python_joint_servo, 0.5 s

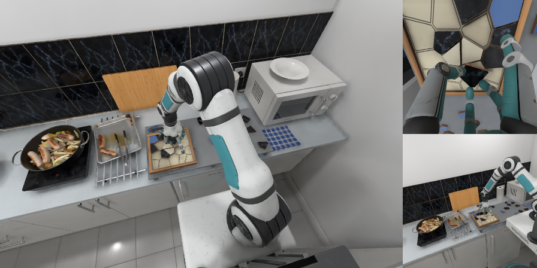R joints -21 39 104 0 37 75, 554 188 128, 1 0 -100, 59 -81 0, 38, tips 0 -26 146, 89 -29 145, 16 23 147, -16 22 146, -90 -29 145. Torso joints 861. Base. Camera 14 171 898, 57 -14 -81, -24 -97 0
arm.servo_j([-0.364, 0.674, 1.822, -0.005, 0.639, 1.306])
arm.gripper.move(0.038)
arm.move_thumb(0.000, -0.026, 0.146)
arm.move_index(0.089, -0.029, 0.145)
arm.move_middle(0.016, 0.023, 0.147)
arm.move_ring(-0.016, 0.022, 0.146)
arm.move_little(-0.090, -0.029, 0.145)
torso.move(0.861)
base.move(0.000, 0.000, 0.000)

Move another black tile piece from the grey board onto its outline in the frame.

arm.servo_j([-0.539, 0.690, 1.808, 0.006, 0.638, 2.188])
arm.gripper.move(0.024)
arm.move_thumb(0.000, -0.019, 0.143)
arm.move_middle(0.012, 0.016, 0.144)
arm.move_ring(-0.012, 0.017, 0.144)
arm.move_little(-0.089, -0.029, 0.145)
